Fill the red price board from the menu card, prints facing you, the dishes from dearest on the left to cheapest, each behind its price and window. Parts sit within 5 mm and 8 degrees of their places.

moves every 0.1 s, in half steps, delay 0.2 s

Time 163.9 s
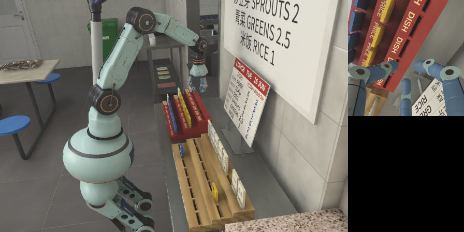C528 R525658603500600503600500507029t500478646i519511646m481511646e460553560

R514506389498498500500
R512506390
R512506390496498500500
R514506389
R514506389
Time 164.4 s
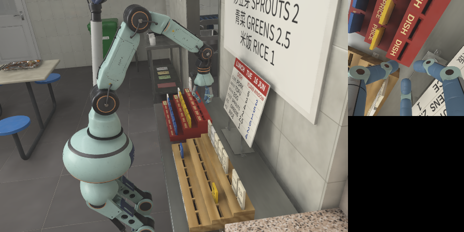C528 R529659573500600502600500509029t500478646i519511646m481511646e458550549

R514506389498498500500
R514506389
R514506389
R514506389498498498500
R514506389
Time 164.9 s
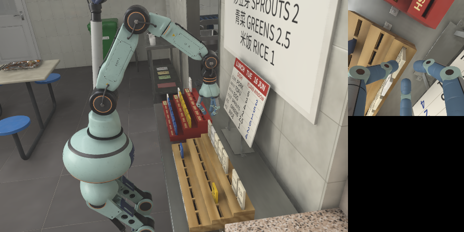C528 R532661543499600502599500510029t500478646i519511646m481511646e460550540

R512506390496498500500
R514508387
R514508391
R512508398
R511508414
